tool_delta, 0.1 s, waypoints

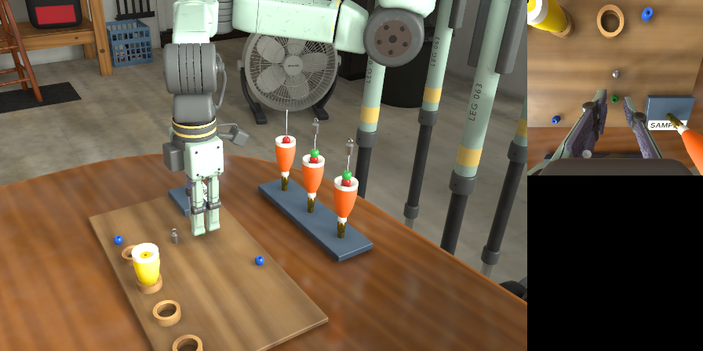R -100 455 668, -1 100 0, -51 -1 86, 27. Base. Camera 1258, 0 49 87, 100 -1 0

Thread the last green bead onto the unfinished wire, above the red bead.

R500500509501501500497 B499500500
